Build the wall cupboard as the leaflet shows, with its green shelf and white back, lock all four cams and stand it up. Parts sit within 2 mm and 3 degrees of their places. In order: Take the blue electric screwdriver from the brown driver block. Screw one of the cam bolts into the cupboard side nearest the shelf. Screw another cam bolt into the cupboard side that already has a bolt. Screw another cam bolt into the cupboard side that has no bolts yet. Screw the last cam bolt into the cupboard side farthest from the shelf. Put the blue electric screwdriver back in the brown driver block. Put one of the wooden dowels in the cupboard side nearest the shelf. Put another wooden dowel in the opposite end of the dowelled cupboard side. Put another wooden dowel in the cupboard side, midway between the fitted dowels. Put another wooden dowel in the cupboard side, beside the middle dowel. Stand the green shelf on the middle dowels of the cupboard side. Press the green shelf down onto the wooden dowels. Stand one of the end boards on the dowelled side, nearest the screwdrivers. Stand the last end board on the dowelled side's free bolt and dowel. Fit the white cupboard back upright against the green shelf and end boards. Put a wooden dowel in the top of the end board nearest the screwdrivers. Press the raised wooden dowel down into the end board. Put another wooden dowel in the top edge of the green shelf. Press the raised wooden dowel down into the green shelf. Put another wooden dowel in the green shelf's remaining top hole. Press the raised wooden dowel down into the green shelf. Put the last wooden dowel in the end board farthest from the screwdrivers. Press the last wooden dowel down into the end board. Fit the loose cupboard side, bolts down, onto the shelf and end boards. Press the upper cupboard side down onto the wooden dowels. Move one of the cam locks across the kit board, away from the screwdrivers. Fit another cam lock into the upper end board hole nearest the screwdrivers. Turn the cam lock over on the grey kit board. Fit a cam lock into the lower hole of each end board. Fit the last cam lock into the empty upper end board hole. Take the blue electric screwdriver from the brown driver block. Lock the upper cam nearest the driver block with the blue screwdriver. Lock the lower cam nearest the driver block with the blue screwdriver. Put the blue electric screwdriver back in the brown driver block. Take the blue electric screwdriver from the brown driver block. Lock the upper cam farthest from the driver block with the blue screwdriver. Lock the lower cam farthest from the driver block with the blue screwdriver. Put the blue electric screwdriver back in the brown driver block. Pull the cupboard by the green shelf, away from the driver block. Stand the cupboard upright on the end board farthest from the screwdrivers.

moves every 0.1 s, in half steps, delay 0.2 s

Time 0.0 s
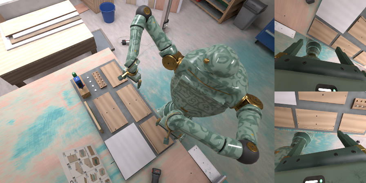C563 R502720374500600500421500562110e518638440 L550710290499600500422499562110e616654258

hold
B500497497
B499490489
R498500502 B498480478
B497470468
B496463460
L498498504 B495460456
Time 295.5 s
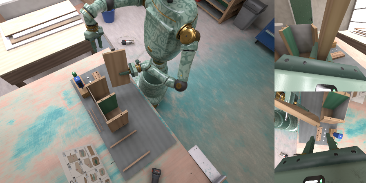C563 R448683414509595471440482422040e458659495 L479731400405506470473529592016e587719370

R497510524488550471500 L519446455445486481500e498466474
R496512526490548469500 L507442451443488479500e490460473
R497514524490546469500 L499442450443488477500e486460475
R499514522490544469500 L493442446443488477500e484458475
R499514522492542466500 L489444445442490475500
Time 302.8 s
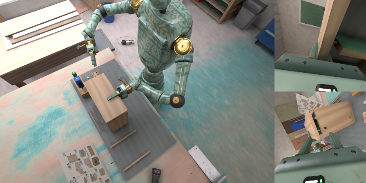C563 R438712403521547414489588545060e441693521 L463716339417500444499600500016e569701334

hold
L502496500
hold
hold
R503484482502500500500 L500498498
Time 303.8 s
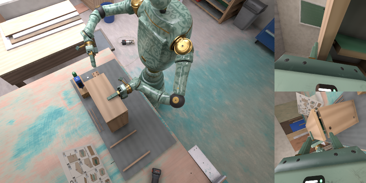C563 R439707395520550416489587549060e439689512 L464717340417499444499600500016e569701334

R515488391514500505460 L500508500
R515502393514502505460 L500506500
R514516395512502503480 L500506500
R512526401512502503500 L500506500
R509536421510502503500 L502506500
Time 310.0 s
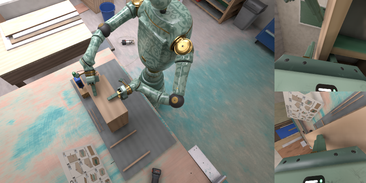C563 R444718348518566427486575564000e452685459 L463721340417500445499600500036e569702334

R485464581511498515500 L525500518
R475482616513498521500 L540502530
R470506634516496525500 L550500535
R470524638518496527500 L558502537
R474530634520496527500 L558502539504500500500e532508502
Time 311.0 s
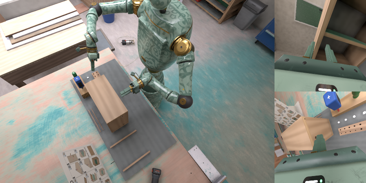C563 R434719400492584446460547578000e436675500 L485723352415511448502599517036e582703334

R478544624523494523500 L534532500573502484500
R479544621525494522500 L534532500571498480500
R481546619525496520500 L536532502571494478491
R481544615525496520500 L538532500571490476500
R483544609523494519500e524500565 L538530500568488472500
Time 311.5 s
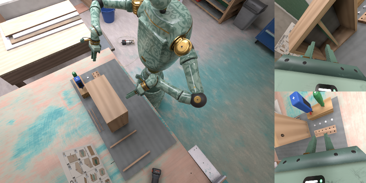C563 R428730432477590462449521583027e438675523 L494732353419550470515568572036e596690330

R487534585519496515500e519498549 L538528500564484468500
R492524559513498511500 L538526502560482468500
R494514530 L530520502548486473500
R499506510504500502500 L520512501531492482500
L510506499515496489500
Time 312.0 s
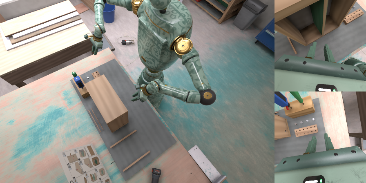C563 R425739454465590475445501583027e443675538 L504739353437578498512512599027e604680330

L504504500
hold
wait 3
L500502500
L500504500
hold
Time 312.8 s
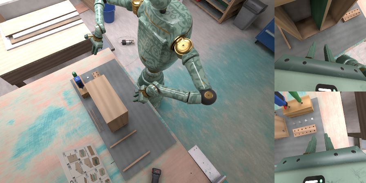C563 R424739454465591477445500583027e443676538 L505740353443582505510501599027e604678330

hold
L502500500
hold
B500503500
B500511500
B501522500
B501533499
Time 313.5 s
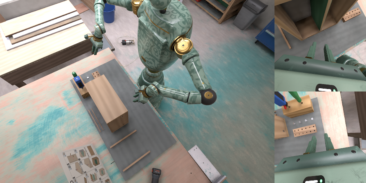C563 R425739454465591476445500583027e444676538 L505740353443582505510501599027e605678330

B501542499
B501547499
B501548500
B501547500
B501542499
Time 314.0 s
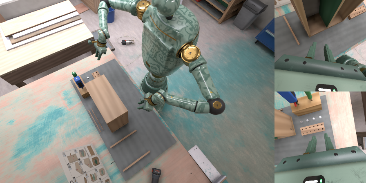C563 R434739439465591477445500583027e453676523 L515741337443582505510501599027e614678315

B501533499
B501522500
hold
hold
hold
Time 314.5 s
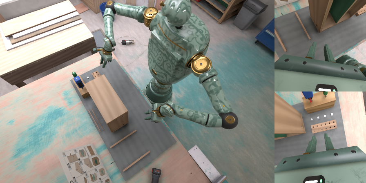C563 R445739422465591477445500584027e463676507 L525741321443582506511501599027e624678298

hold
R502498498
hold
hold
hold
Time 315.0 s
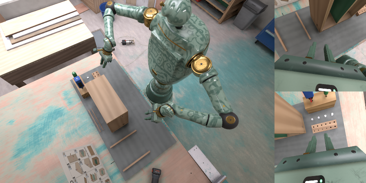C563 R445739422465591477445500583027e464676507 L525741320443582505511501599027e624678298

hold
hold
R500504500 L500504500
R500516500e500528502 L500514500e502522500
R500530500e500554504 L500530502e502542500
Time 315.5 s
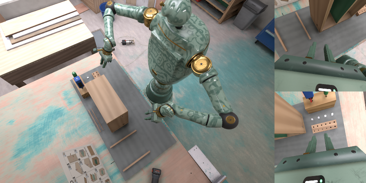C563 R444739422465591477445500583027e464676507 L525741321443582505511501599027e624678298

R502546500e500572504 L500546500e502556500
R500554500500500500500e500572502 L500554498500500500500e500558500
R500560500e500572500 L500558500e500558500
R500550500e498562500 L500550500e500550498
R500546500e498558500 L500544500e500548498
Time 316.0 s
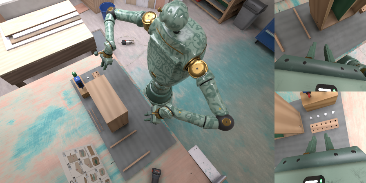C563 R444749422465591477445500584027e464689507 L525750321443582506511501599027e624689298

R500540500e496552500 L500540500e500544498
R500540500e496554500 L502542502e500544498
R502540502e496556500 L502542500e500544498
R502538502e496558502 L500538500e500544498
R500528500e496552502 L500526502e502538496
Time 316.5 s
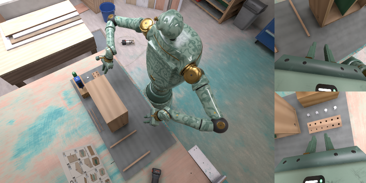C563 R444761422465591477445500584027e463704507 L525762321443582506511501599027e624702297

R500512500e500534500 Le502522500
hold
hold
hold
hold
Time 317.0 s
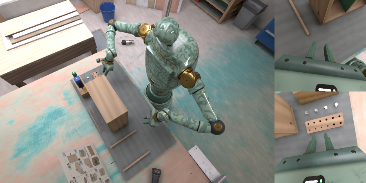C563 R444766422465591477445500584027e463714508 L525768321443582505511501599027e624709297

R480506495
R457512491502500498500
R425520481504500496500 L500500500
R398526474504500494500
R384530471504500494500
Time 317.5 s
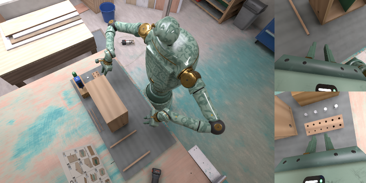C563 R440768422466591477445500584027e462715506 L525768321443582505511501599027e624709297

R388530471504500494500
R412522477502500496500
R439514486502500498500
R470506494
hold
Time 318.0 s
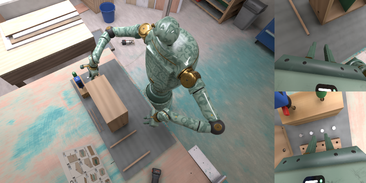C563 R414776415472594481445501583027e457720492 L525768321443582505511501599027e624709297

R500498500
hold
hold
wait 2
R500510500
R498522500
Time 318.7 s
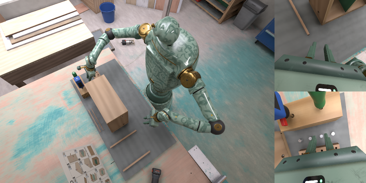C563 R410776414472594481445500583027e456720489 L525768321443582506511501599027e624709297

R498538500
R500546500
R500542500
R500526500
R500516500
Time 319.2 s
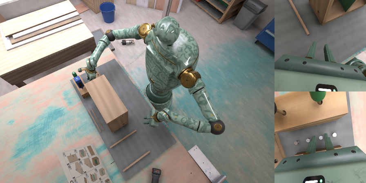C563 R409785414472594481445500584027e457723488 L525768321443582506511501599027e624709297

R502510500
hold
hold
hold
R500500502500500500473
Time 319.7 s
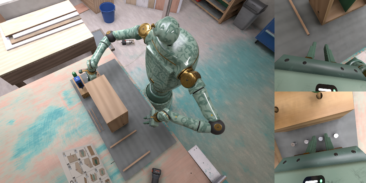C563 R409788413472594481445500584027e458725488 L525768321443582505511501599027e624709297

hold
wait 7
R500498502
hold
hold
hold
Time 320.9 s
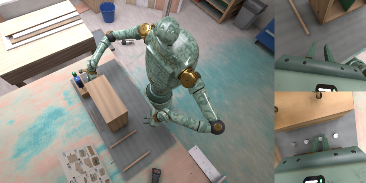C563 R409788414472594481445500584013e458725488 L525768321443582506511501599027e624709297

R502486500
R502472500
R500462500
R506458502500498500500
R540454502500490500500
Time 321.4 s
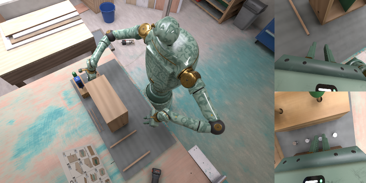C563 R409785414471594481445500584013e458724488 L525768321443582506511501599027e624709297

R580458497500480498500
R612476491500472498500
R631498482500468498500
R640510469502466500500
R640512459502464500500e499514482
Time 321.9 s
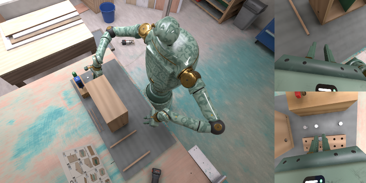C563 R427776413474594476433500574013e458720495 L525768321443582506511501599027e624709297

R639512447502462498500
R635512440502460498500
R630510430502458500500
R621510418500458500500
R608510405500456498500
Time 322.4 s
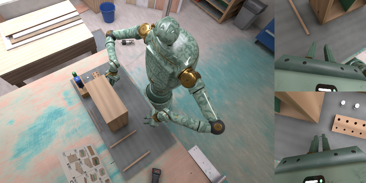C563 R462778400483594471412499548013e458725489 L525768321443582505511501599027e624709297

R600510394500454498500
R589508386500454498500
R581508389498456498500
R571516418498464498500
R559526452496476500500
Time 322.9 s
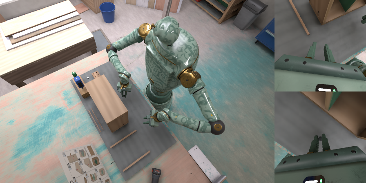C563 R489781373497594467400500509013e460734460 L525768321443582505511501599027e624709297

R535530482496488500500
R512526495
R500518500
R500510500
hold
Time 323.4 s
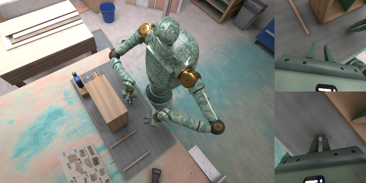C563 R499787364502594465400500494013e466739448 L525768321443582505511501599027e624709297

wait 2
R498502502500500500515
R498500502500500500514
hold
R500496500
R500488500
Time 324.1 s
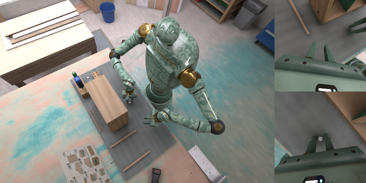C563 R499788364502594465400500494027e466739449 L525768321443582506511501599027e624709297

R502478500
R500470500
R496466506500502500500
R472458530502518500500
R446454559504534498500
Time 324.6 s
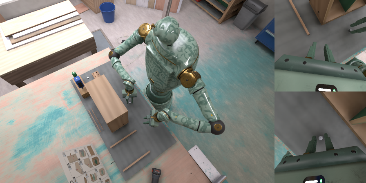C563 R499784364502594465400500494027e465737448 L525768321443582506511501599027e624709297

R421468587506548498500
R406488602508556498500
R398500604508560498500
R392500603508562498500 L500500502
R388500597506562500500 L491502513500494498500
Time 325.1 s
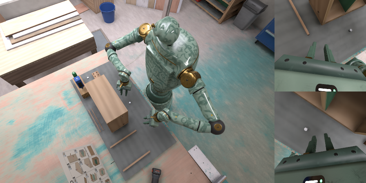C563 R484776380493595469403501525027e458730463 L525768321443582506511501599027e624709297

R383500593504562502500 L480508527502488496500
R381502587502564504500 L463512552504482492500
R379500582500564504500 L450516571503474490500
R376500576500566506500 L443516582501468488500
R376498568500564506500 L441514586501466488500
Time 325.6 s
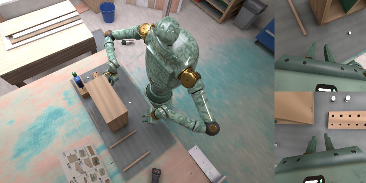C563 R454776405479596481432500573027e456722487 L521770326445584503503499600027e617718296

R377498558499564510500 L439512588501466490500
R379496549497564512500 L441510586499464490500
R380496541497564514500 L441510588498464492500
R386496529497560514500 L445508584498466492500
R409496514497548514500 L458506567500474494500
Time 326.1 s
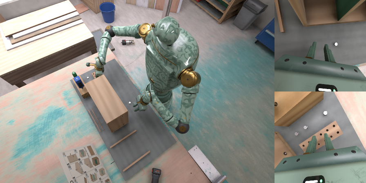C563 R422776422466594496484498599027e457718494 L506774349455589489473498596027e581742306

R440496502499532510500 L473502544500482498500
R472496498500516506500 L487502523500490500500
R492498496
hold
hold
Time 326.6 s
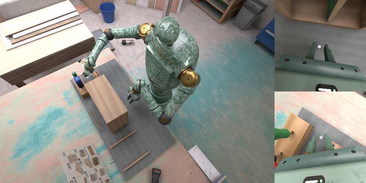C563 R402776426460591509521500598027e455719486 L496776364462590480453500588027e559747320

hold
hold
R500498500
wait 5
L502498500
hold
hold
hold
R502510500 L500508502
R502522500500498500500 L500522502500498498500
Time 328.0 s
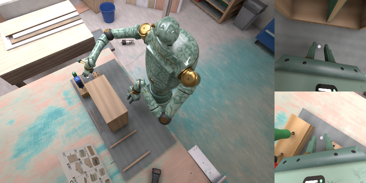C563 R402776425459591509521500598027e455719486 L496775364462590480453500588027e559747320

R500538500500496500500 L500538500
R500548498498496500500 L502546502
R502542500 L502542502
R502526500500498502500 L502528500
R500514500 L502516500
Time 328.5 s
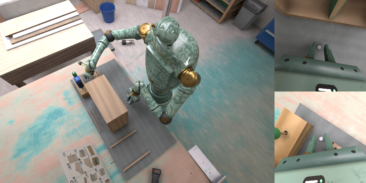C563 R402785425459591507519501598027e456722485 L496784364463591479452501588027e561750322

R500510500500500500500 L502510500
hold
hold
hold
R502500500500500500473 L500498502502498500473
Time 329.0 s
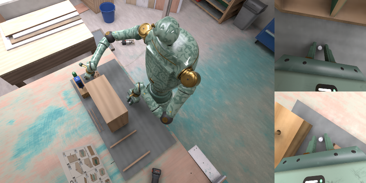C563 R401788425459591507519500598027e457724484 L496787364463591479452501588027e563751322

hold
L502500500500500500500
hold
hold
hold
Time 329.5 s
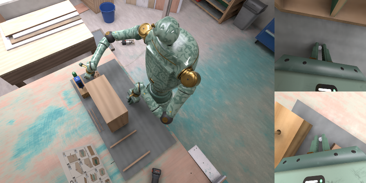C563 R402788425459591507519500598012e457724484 L496787364463591480452500588012e563751322

R500486500 L500486500
R500472500 L500474500
R500460502 L500462500
R502456500498498500500 L500460500
R509444489492484496500 L500472500
R517436479481466491500
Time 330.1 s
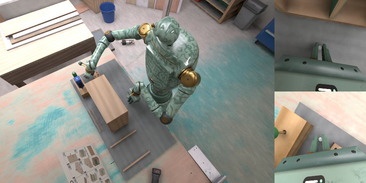C563 R402783425459591507519501598012e456722485 L496783364463591480452500588012e562750322

R526442468471450488500
R534456462465438486500 L500498502
R537462458461434488500 L500498500
R539462458457434493500 L502492496502504504500
R539460458454436497500 L509464477509518515500
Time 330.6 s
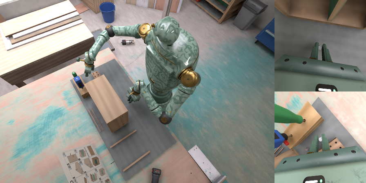C563 R407770419468592478486518597012e457717495 L496779364463591480452500588012e561749322

R540458460452436501500 L516434461520536531500
R538456462450442505500 L519430447527550542500e656482424
R536458464450448509500 L518438439529556550500e691494452
R532460468451454511500 L516444437525554553500e687490481
R530462470451458513500 L516444439521550555500e660468488
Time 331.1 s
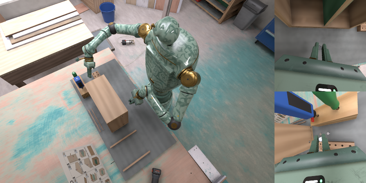C563 R417759408495574433439551561012e462719504 L498769357445584501474482595012e579745309

R530464472453462513500 L516448441519542553500e621446485
R529468476455468513500 L515450443519536551500e585450489
R525468478457472513500 L510452441517532547500e555486509
R529464476453472513500 L508450439519532551500e525542541
R534456472443468518500e521574445 L510442433522534559500e491574555
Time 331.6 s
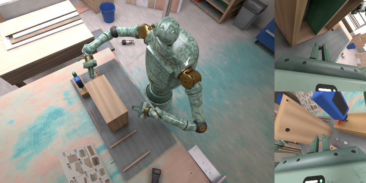C563 R425749401518541411419558511012e465728503 L503755342425549544528465589012e615737304

R536452470433470520500e533596418 L508434427526534567500
R536452472429474520500e542598395 L497432424526530571500e416568537
R535452476429480518500e543580387 L482434429526526569500e380562535
R533458480435486516500e539558391 L466442440522520561500e344556546
R529462482439490514500e532538400 L453448449519516551500e308542564
